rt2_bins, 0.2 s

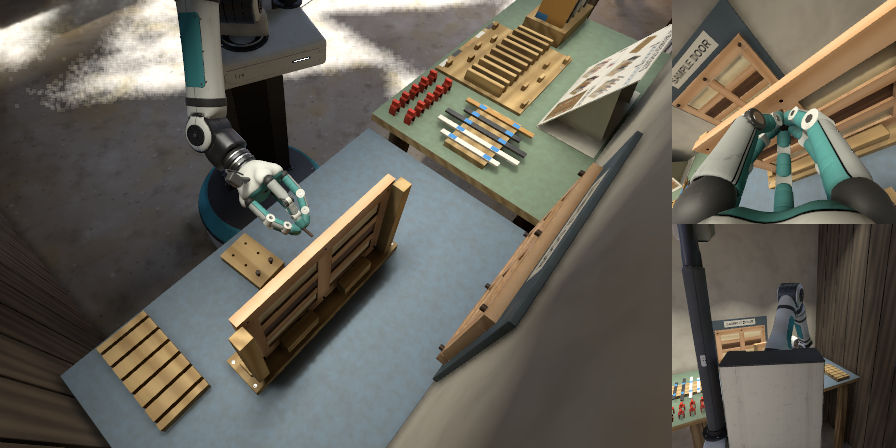R 709 -107 295, 89 36 -29, -27 -11 -96, 7, tips 0 -10 146, 9 -3 146, 7 9 147, -7 10 146, -10 -3 147. Base. Camera 1084 -243 934, -46 27 -85, 44 90 5

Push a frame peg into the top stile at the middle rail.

0 130 129 128 128 128 127 255 128 128 128 128 128 128 128 128 128 128 128 128 128 128 128 128 128 128
